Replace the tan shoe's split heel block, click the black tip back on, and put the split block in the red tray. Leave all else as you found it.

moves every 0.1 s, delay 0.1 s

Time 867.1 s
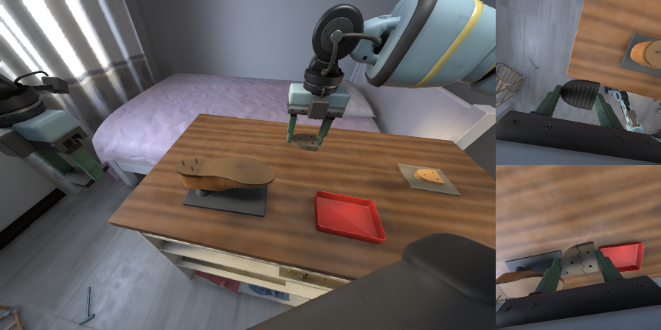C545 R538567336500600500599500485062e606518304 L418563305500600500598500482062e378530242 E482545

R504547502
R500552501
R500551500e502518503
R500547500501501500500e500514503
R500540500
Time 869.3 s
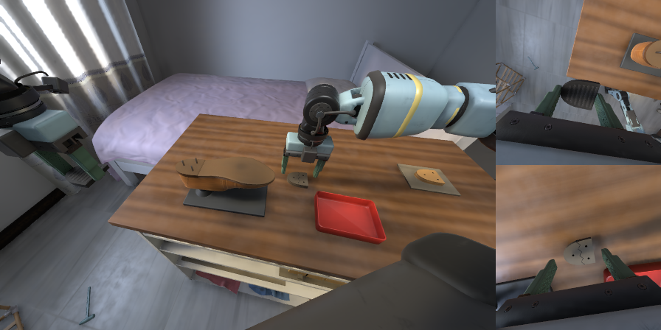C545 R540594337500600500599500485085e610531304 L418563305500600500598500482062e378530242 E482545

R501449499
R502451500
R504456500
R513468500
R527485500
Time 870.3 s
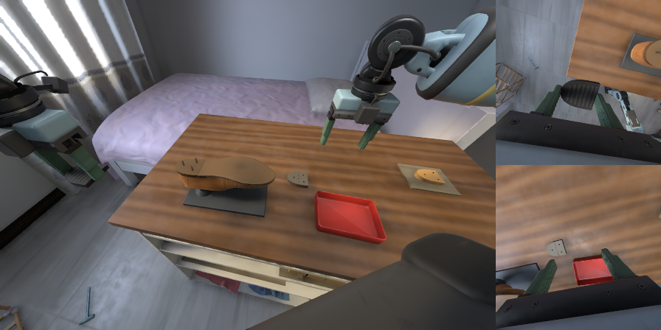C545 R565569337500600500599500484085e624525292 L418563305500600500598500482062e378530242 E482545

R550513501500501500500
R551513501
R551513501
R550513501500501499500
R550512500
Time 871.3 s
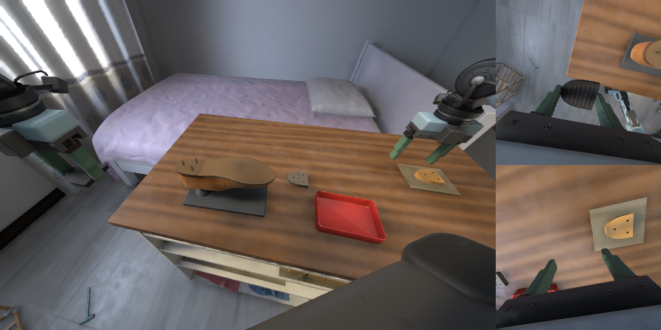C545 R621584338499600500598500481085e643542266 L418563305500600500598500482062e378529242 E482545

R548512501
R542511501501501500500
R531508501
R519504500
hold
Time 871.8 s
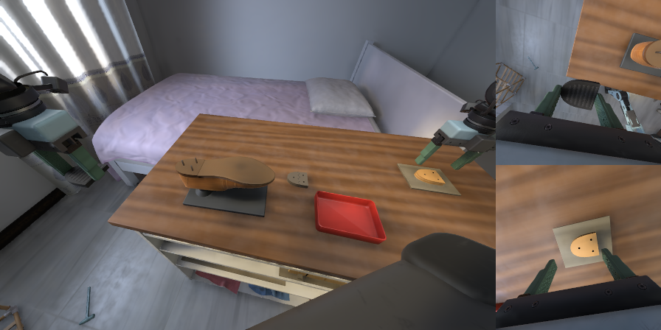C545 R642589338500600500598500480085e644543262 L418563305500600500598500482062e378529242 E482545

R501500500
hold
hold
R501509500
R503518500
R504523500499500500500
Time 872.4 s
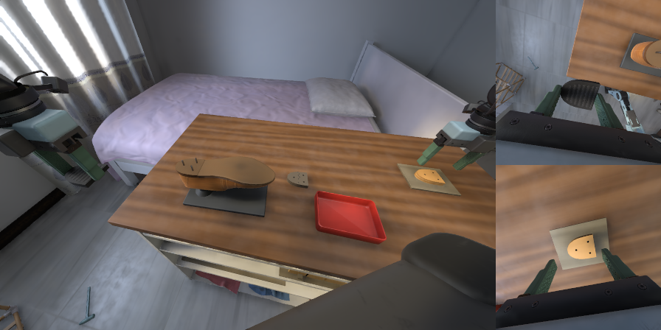C545 R643591338500600500598500480085e645544261 L418563305500600500598500482062e378529242 E482545

R503523501
R501520501
R501515500
R500508500
hold
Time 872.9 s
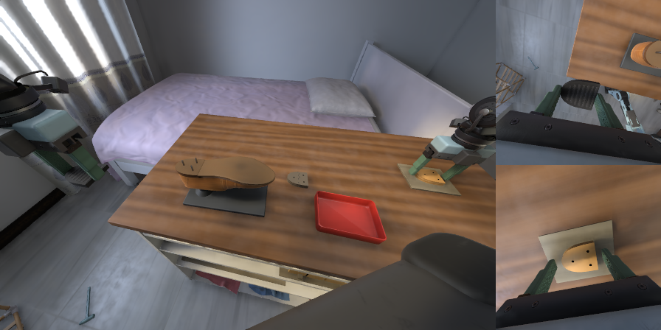C545 R645602338500600499598500480085e644544261 L418563305500600500598500482062e378529242 E482545

hold
hold
R500500499500500500460
R500500499500500500460
R501500500500500500460
R500500500500500500460
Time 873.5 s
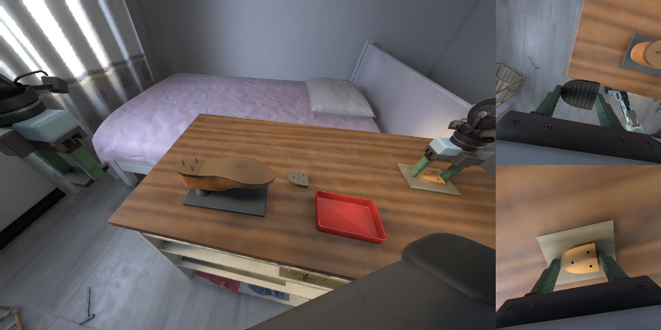C545 R645602338500600500598500480064e645544261 L418563305500600500598500482062e378529242 E482545

R500500500500500500490
R500500500500500500490
R500493500500500500490
R498480500
R489472500
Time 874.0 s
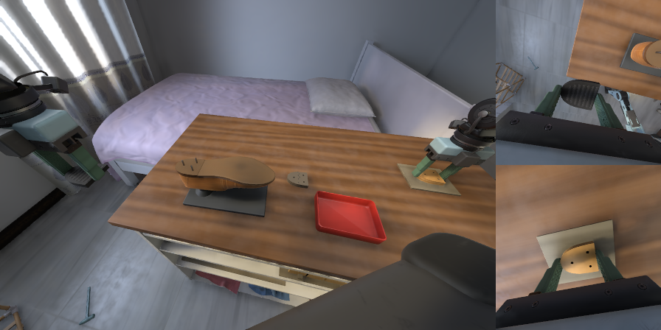C545 R645601338500600500598500480062e645544261 L418563305500600500598500482062e378529242 E482545

R475471500
R461475500
R452482499
R448487499
R446488500500499500500
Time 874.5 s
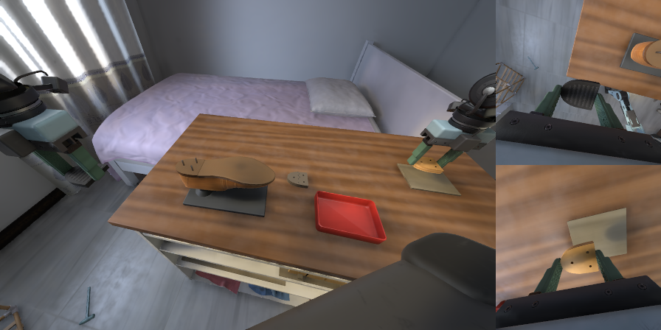C545 R629588338500600500598500480062e644543263 L418563305500600500598500482062e378529242 E482545

R446487500
R447487499
R446487499
R447487500
R447488500
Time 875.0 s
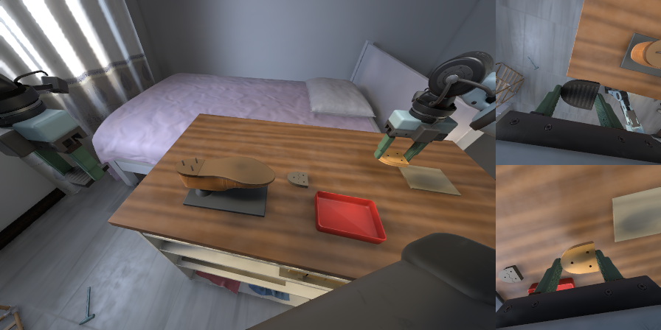C545 R599581338501600500598499481062e639540273 L418563305500600500598500482062e378529242 E482545

R447488499500499500500
R446487499
R447487500500499501500
R447488500e472473526
R447488500
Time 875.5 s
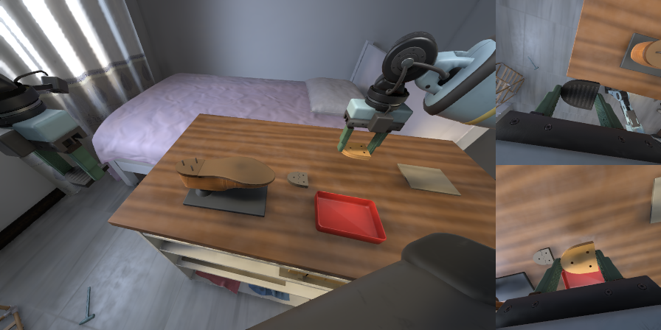C545 R570574338501600500598499482062e628536290 L418563305500600500598500482062e378529242 E482545

R446486500500500500500
R445490499
R446492500
R446494499500499501500e459488522
R446496499e458488519
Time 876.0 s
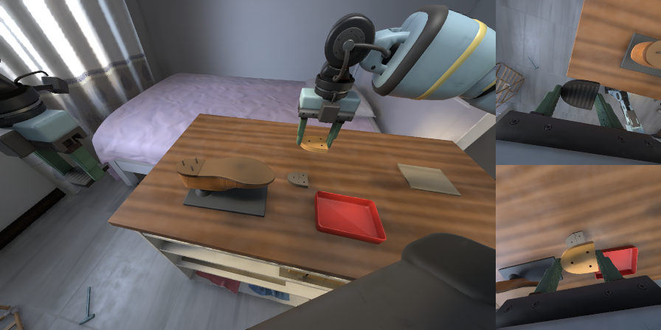C545 R540568338501600500598499482062e608525304 L418563305500600500598500482062e378529242 E482545

R445498500e454491518
R445499500e452494516
R445500500e451496513
R445500499500499500500e451496509
R445500499e449497506
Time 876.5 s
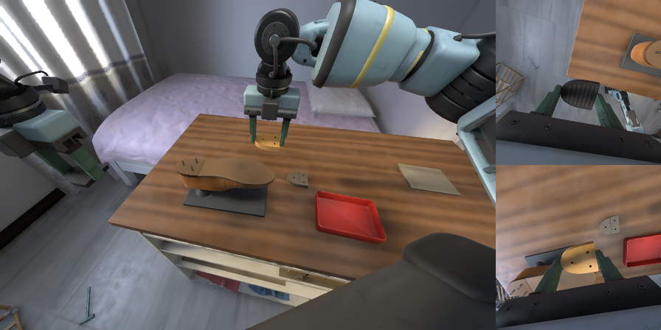C545 R510567337500600500599500483062e583520313 L418563305500600500598500482062e378529242 E482545

R445500500e448497502
R445500500
R446500500501499501500
R447500499
R454500499
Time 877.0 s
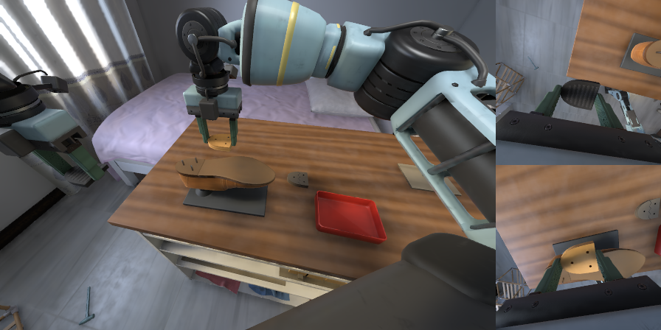C545 R480567337501600500599499484062e553519314 L418563305500600500598500482062e378529242 E482545

R466500500500500500500
R479500501
hold
R499500500
hold
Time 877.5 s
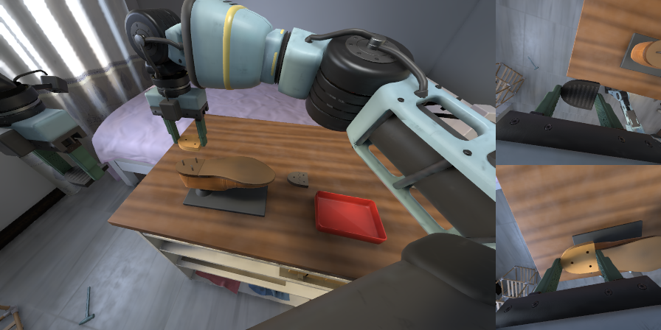C545 R464567337501600500599499484062e535521309 L418563305500600500598500482062e378529242 E482545

hold
R499501491
R497502481
R497503477
R497505478
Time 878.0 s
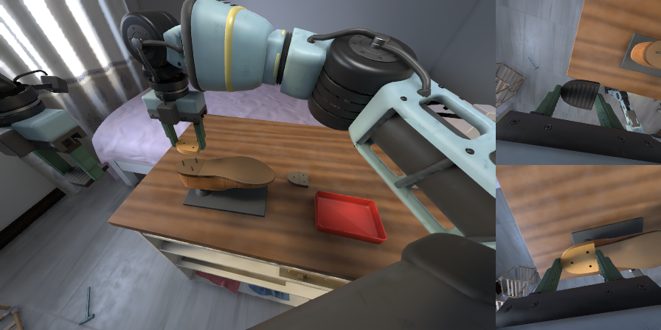C545 R463567333500600500599500484062e536520309 L418563305500600500598500482062e378529242 E482545

R498508486
R499511495
R500511500
R500511500
R500512500
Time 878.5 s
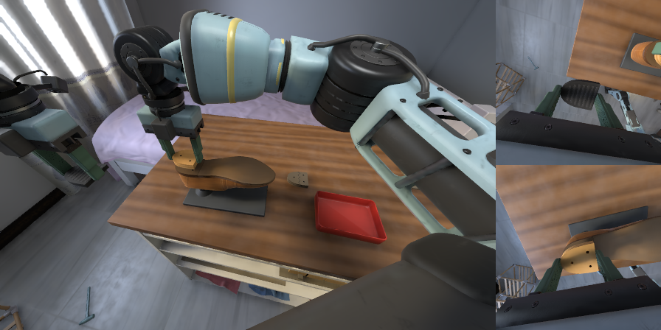C545 R462572326500600500599500485062e538522310 L418563305500600500598500482062e378529242 E482545

R500513500
R500508500
hold
hold
R500503500500500500523
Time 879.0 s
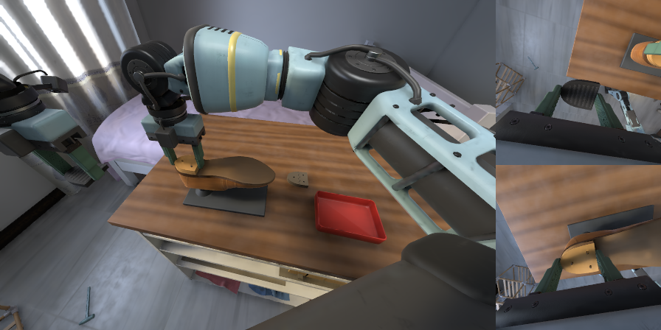C545 R462576327500600500599500484062e538524311 L418563305500600500598500482062e378529242 E482545

hold
hold
R501501500
hold
hold
hold
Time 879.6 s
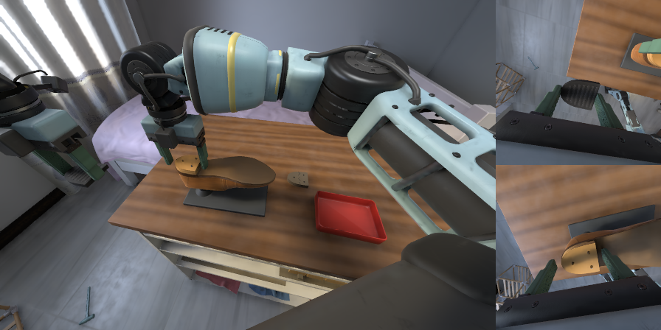C545 R462576326500600500599500485085e538524311 L418563305500600500598500482062e378529242 E482545

hold
R502495500
R502484500e500487497
R505473501e504484497
R511469501e510485499
R524476503e523487503 L505501503
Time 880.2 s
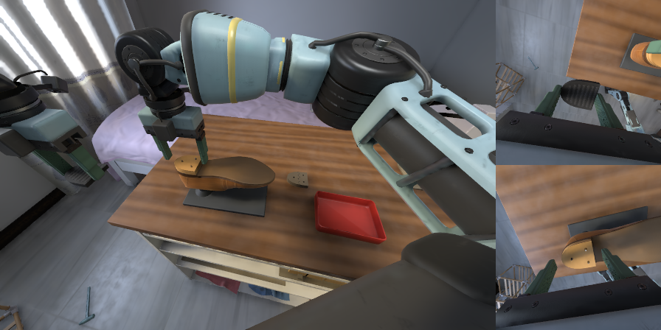C545 R463570327500600500599500484085e538520310 L418563305500600500598500482062e378529242 E482545

R538486506 L515501510
R548496507 L527501517
R551499507 L536502523
R551500507500500500500 L541503526
R551500507 L542503527e534495531
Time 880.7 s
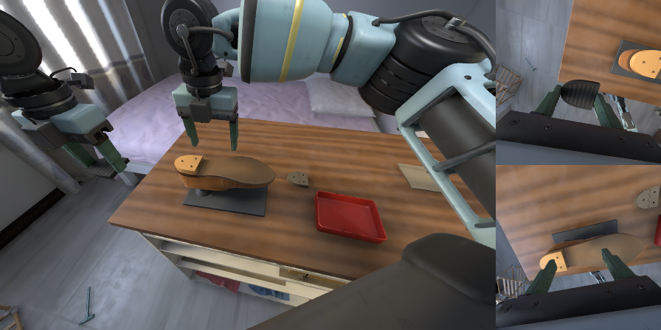C545 R484563329500600500599500484085e559517314 L428563312500600500598500482062e385529251 E482545

R551500507 L543503527e536496529
R551500506 L543503527e539497528
R551501506 L542503527e541499526
R551500507 L541502526500500499500e543497523
R550500507 L535503522
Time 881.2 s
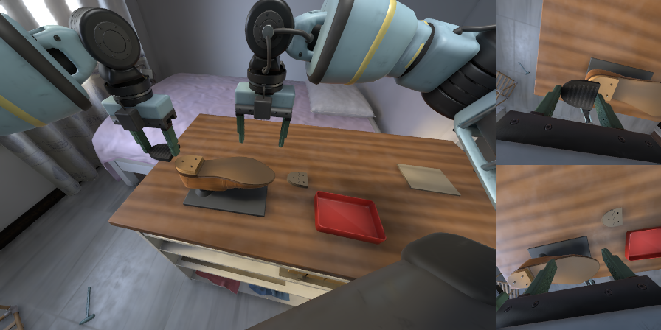C545 R512564333500600500599501484085e585519312 L452565327500600500598500483062e406528267 E482545

R551500506e540505485 L525503517
R546503506 L515500510
R538512505
R526525504
R512538503
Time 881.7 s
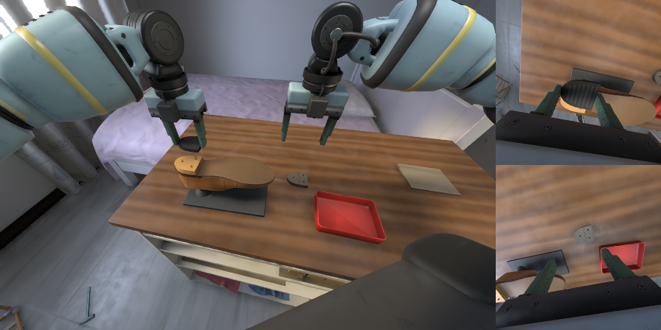C545 R537566336499600500599501485085e606524305 L464566335500600500598500483062e419527273 E482545

R503546501
R500548500e503516501 L500500500
R500542500
R500531500
R499518500
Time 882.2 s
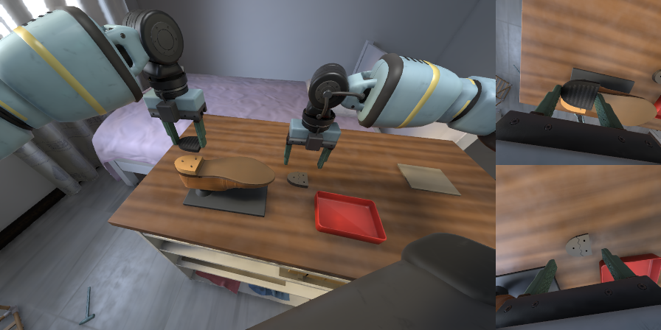C545 R541589337500600500599500485085e610533304 L464566335500600500598500483062e419527273 E482545

R499507500
hold
R500500500
hold
R500506500 L499501495
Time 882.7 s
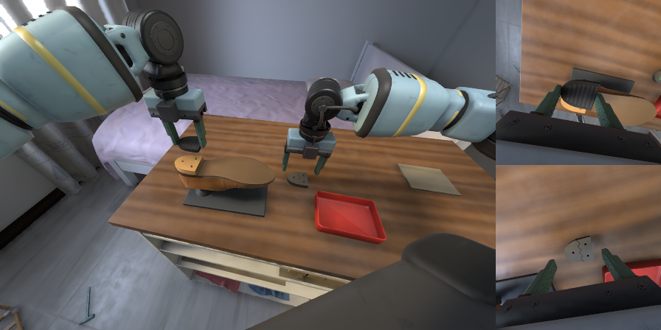C545 R540594337500600500599500485085e610535304 L464566335500600500598500483062e419527273 E482545

R500517500 L497502484
R500523499501500500500 L495503478
R500522499 L495506478
R500515500 L497509484
R500507501 L499510493
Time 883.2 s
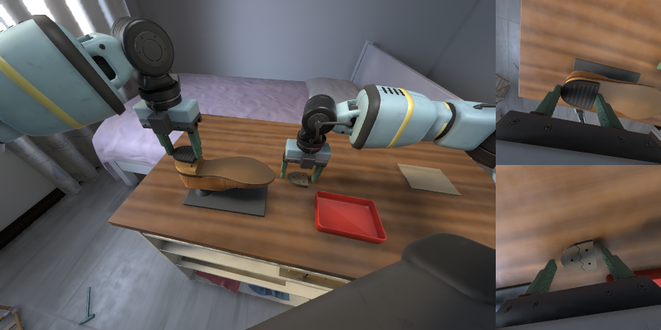C545 R541603337500600500599500485085e610538305 L462568326500600501598500482062e411529270 E482545

L500511499
L501513500
L500514500
L500516500
L499518500
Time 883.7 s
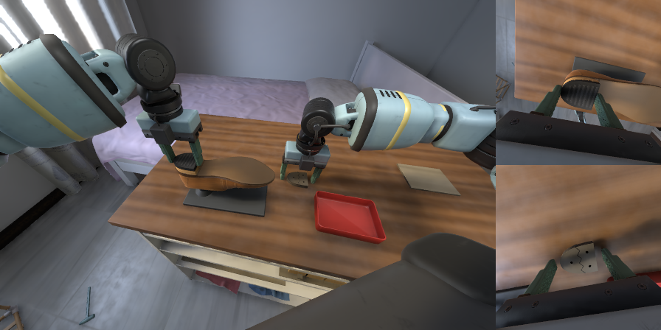C545 R540604337500600501599500485085e610539305 L462572325500600501598500482062e409532270 E482545

R499501501 Le498506500
Re500497500 L499518500498500501500
hold
hold
hold
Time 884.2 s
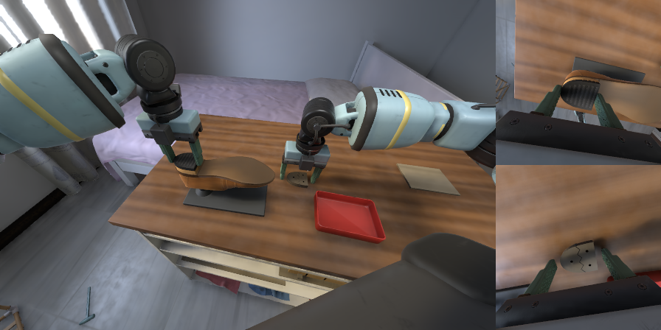C545 R540604337500600501599500485085e610538305 L462573325501600502598500483062e408531270 E482545

hold
hold
R499501503
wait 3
R500501502500501500460 L499513500
R500501502500500500460 L499508500
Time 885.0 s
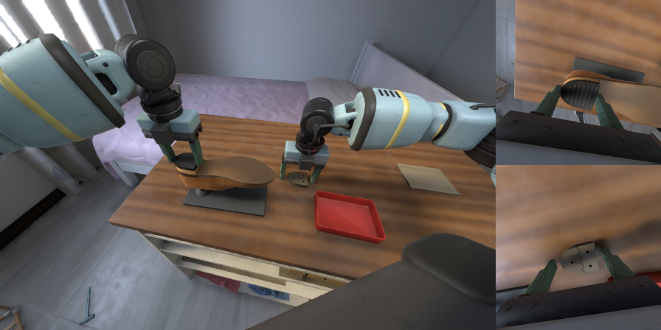C545 R540604337500600501599500485085e610538306 L462572325501600502598500483062e408531270 E482545

R500501501500500500460 L499503500
R500500501500500500460 L499499500
R500500500499500500490 L499498500
R500500500500500500490
R499500500500500500490
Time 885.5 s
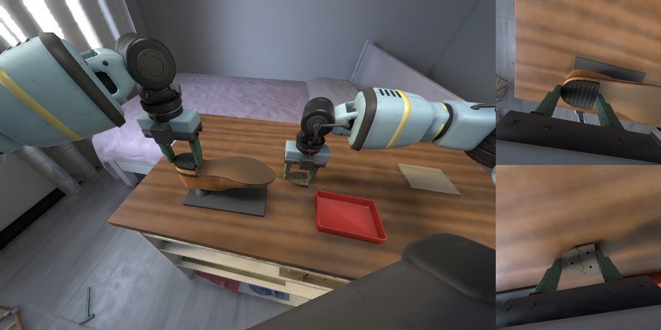C545 R540604337500600500599500484062e610538305 L462572325500600501598500483062e409531269 E482545

R500498500
R500490499
R501480499
R503474497
R507473493500501499500
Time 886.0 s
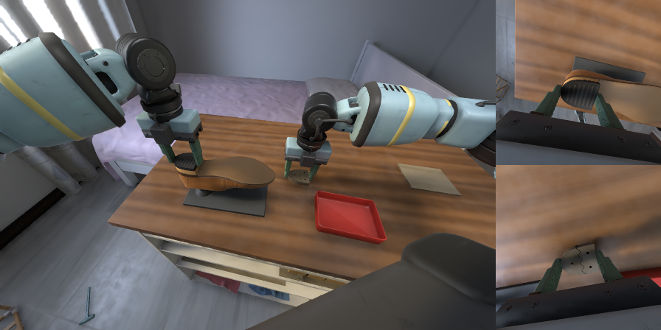C545 R540599337500600500599500484062e610537305 L462572325500600500598500483062e409531269 E482545

R516479484500502499500
R525487476500502500500
R530492472500503500500
R530496472499503500500
R523499477499503500500
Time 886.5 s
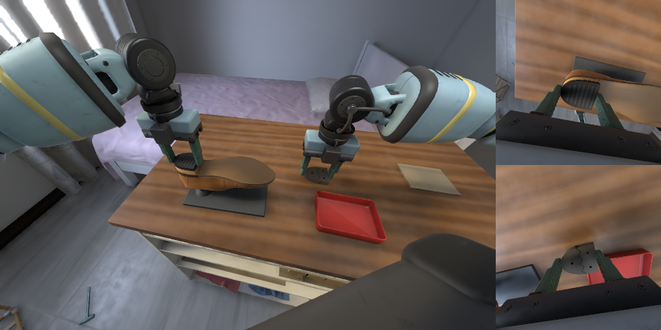C545 R550589327500600501598500481062e621535296 L462572325500600500598500482062e409531269 E482545

R516500484
R508500492
hold
hold
R500501500
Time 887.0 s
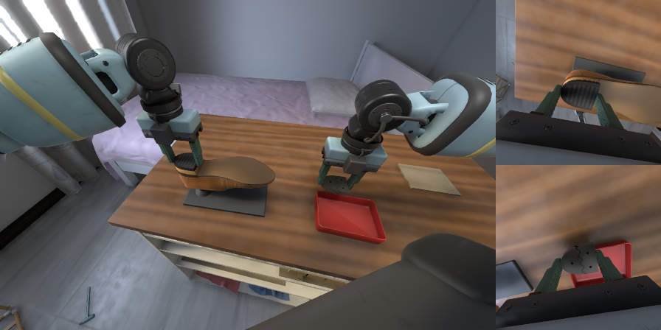C545 R558589320500600500598500478062e629537289 L462572325500600500598500482062e409531269 E482545

hold
R503500495e503497495 L499498500500500500523
R508500486500499500500
R513500477
R519501468500498500500 L501500499499500501500
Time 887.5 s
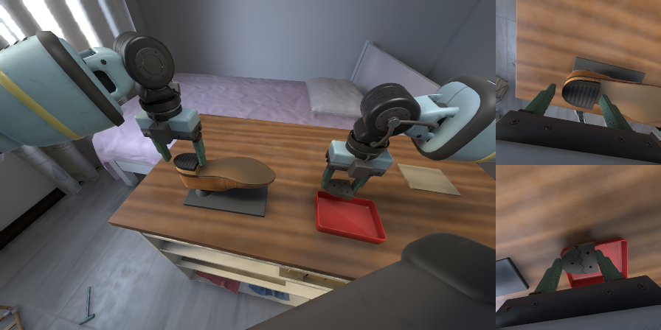C545 R560589316500600500598500479062e631536286 L462572325501600501598500483085e409531269 E482545

R520506468500497500500 L501494500
R515516474 L501483500
R509522484 L497472497
R504524493 L492464492e496478493
R501522499 L485463486e487470485
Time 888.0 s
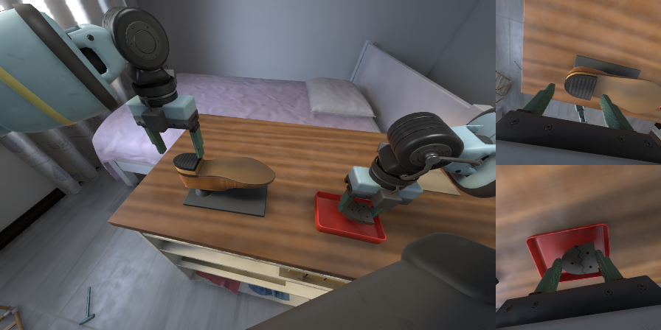C545 R568596303500600500598500482062e639541273 L461563324500600500598500483085e410527269 E482545

R500518500 L477469478e477477480
R499512500 L475478476e474485479
L481486481500501500500e480486481
L489492489e489487487
L496497496
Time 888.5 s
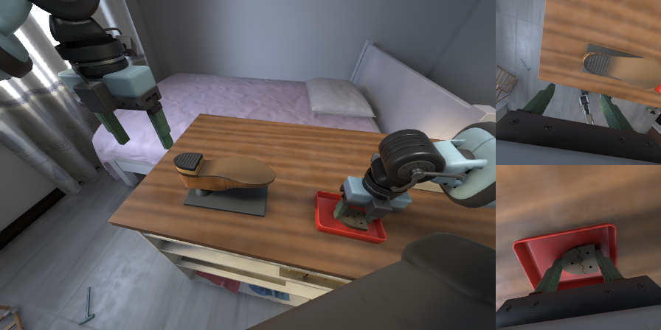C545 R568603303500600500598500482062e640542274 L450550314500600501598500482085e400516260 E482545

hold
hold
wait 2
L501499501
hold
hold
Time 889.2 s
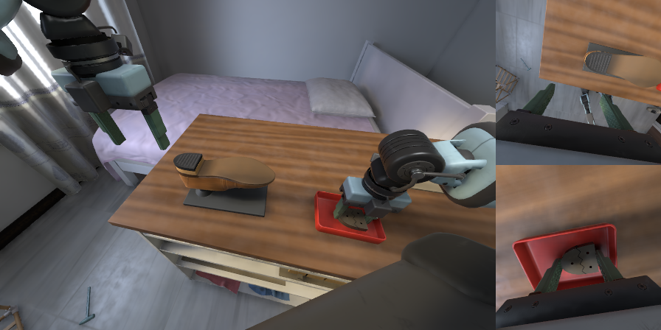C545 R568603303500600500598500482062e639542274 L450550313500600500598500482085e399514258 E482545

hold
R500502500500500500516
hold
hold
R500500500
R500494500
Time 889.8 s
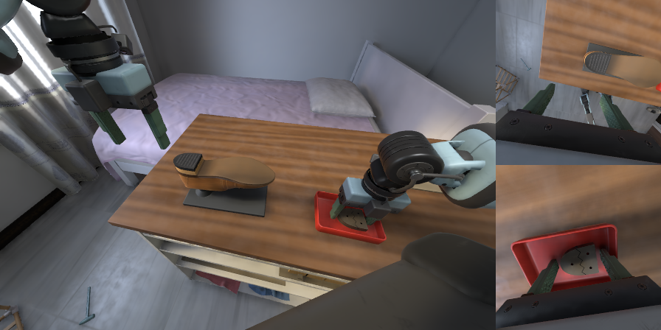C545 R568603303500600500598500482078e639542273 L450549313500600500598500482085e399514258 E482545

R501483500
R503470501
R507460504
R515457509
R523460513
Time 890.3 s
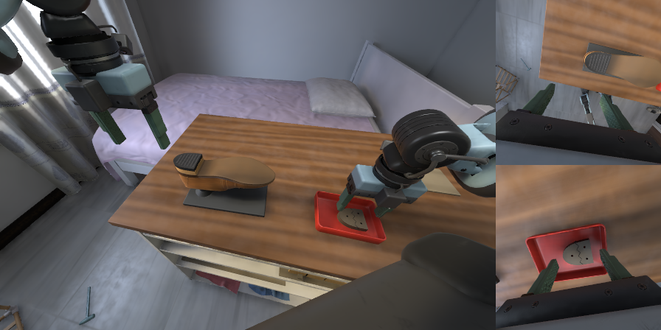C545 R570591304500600501598500482078e640541272 L450549313500600500598500482085e399514258 E482545

R529464516
R530467517
R526472515
R518479511
R511488507500500499500
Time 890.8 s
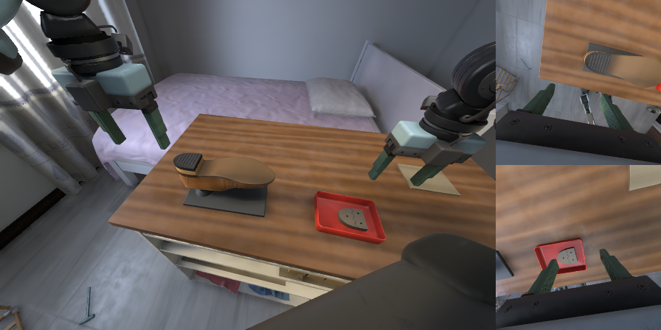C545 R584572312499600500598501482078e642540267 L450549313500600500598500482085e399514258 E482545

hold
hold
R500500500
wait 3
R500500499
hold
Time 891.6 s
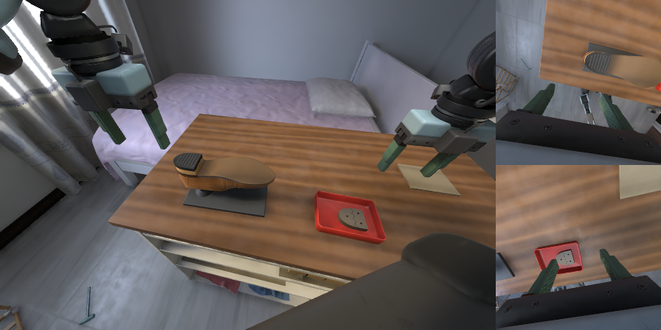C545 R587569314500600500598500482078e642540267 L450549313500600500598500482085e399514258 E482545

hold
hold
hold
hold
hold
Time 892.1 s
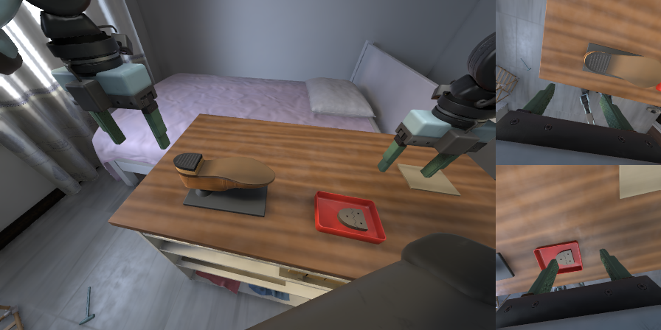C545 R587569313500600500598500482078e642540267 L450549313500600500598500482085e399514258 E482545

hold
hold
hold
hold
hold
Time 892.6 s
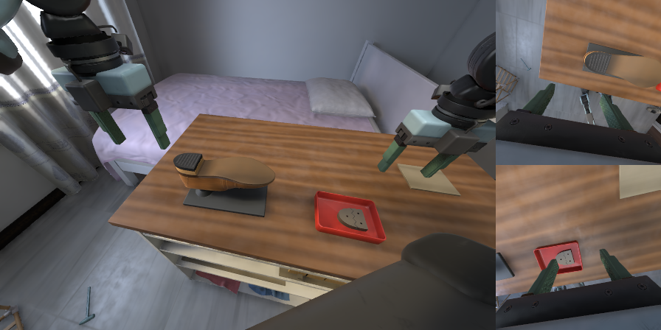C545 R587569313500600500598500482078e642540267 L450549313500600500598500482085e399514258 E482545

done
